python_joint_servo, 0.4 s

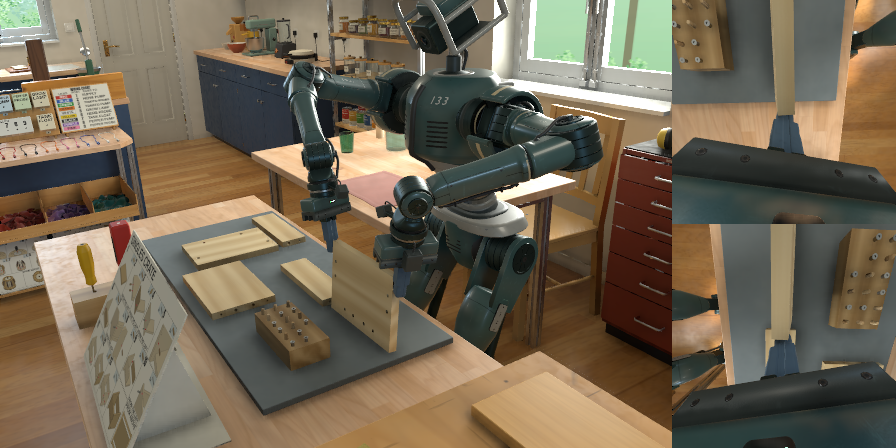R joints 109 -1 -121 82 -60 52 -36, 451 91 167, 0 22 -98, 97 24 6, 0. L joints 112 67 -124 97 -71 71 -83, 449 354 170, 0 -22 -97, -97 25 -5, 0. Torso joints 409. Base. Camera 1064 1236 737, -45 -82 -37, -87 50 -5
right.servo_j([1.898, -0.014, -2.109, 1.430, -1.040, 0.911, -0.621])
right.gripper.move(0.000)
left.servo_j([1.952, 1.178, -2.162, 1.686, -1.237, 1.234, -1.447])
left.gripper.move(0.000)
torso.move(0.409)
base.move(0.000, 0.000, 0.000)

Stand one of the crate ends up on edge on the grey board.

right.servo_j([1.856, -0.132, -2.057, 1.291, -1.018, 0.923, -0.622])
left.servo_j([1.938, 1.232, -2.131, 1.600, -1.192, 1.286, -1.589])
